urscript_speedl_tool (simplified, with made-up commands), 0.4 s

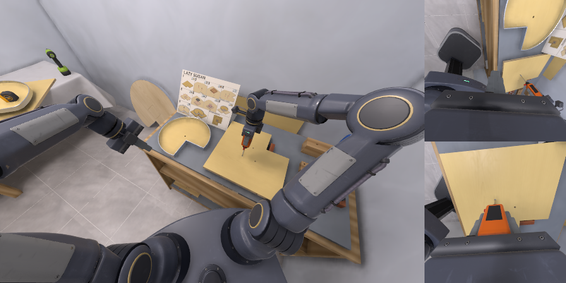R 170 533 430, 0 100 0, 47 0 88, 42. L -251 449 320, 41 91 11, 52 -33 79, 0. Base. Head -14 52. Camera 739, 0 79 62, 100 0 0

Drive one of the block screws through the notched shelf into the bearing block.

right: speedl(in_tool([-0.001, 0.001, 0.003, 0.00, 0.00, 0.00]), a=5)
right: rq_move(180)
left: speedl(in_tool([0.000, 0.000, 0.000, 0.00, 0.00, 0.00]), a=5)
left: rq_move(255)
set_base([0.000, 0.000, 0.000])
set_head([0.00, 0.00])
